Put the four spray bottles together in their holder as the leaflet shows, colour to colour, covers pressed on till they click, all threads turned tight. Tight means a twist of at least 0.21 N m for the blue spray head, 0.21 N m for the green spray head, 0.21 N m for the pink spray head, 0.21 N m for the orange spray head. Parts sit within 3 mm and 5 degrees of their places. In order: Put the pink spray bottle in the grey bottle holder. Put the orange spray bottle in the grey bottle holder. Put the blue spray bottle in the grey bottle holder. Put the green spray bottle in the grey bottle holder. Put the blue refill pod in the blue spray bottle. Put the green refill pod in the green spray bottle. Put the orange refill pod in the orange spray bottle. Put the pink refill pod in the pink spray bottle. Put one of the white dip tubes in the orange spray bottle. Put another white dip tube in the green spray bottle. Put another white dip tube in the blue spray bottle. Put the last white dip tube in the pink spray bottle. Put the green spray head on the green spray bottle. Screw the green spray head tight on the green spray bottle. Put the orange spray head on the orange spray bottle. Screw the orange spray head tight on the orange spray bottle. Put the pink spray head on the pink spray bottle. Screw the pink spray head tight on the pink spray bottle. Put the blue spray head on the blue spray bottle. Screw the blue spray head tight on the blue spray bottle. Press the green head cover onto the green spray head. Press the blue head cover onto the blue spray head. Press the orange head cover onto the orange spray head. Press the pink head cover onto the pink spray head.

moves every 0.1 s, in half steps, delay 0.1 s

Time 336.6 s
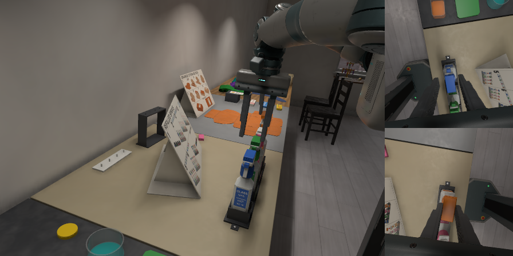C521 R584577510508599508593495463029e606477578 L545565411500600501407499536045e563490326

L491500473
hold
hold
hold
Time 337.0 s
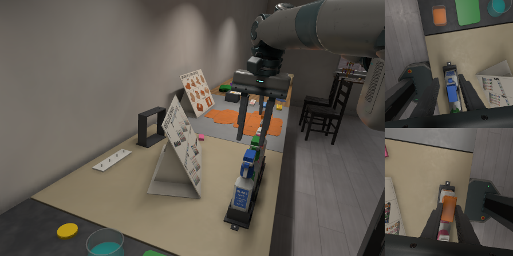C521 R583577510509599508593495463029e606477578 L543565406500600501407500537045e565491324

hold
hold
hold
hold
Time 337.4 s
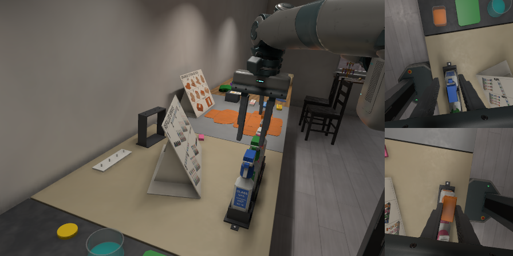C521 R583577510509599508593495463029e606477578 L543565405500600500407500536045e566491324

R503498501
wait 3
R503506501
R501514502
R502520504
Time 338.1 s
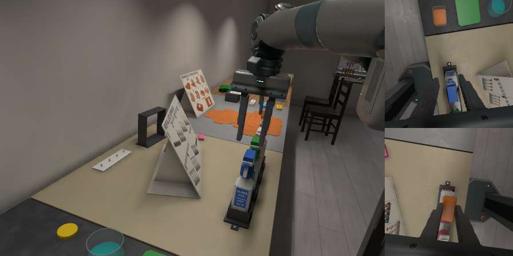C521 R583578510509599508593495463029e605478578 L543565406500600500407500536045e566491324

R501520502
R503516501
R503510501
R508506503499500503500
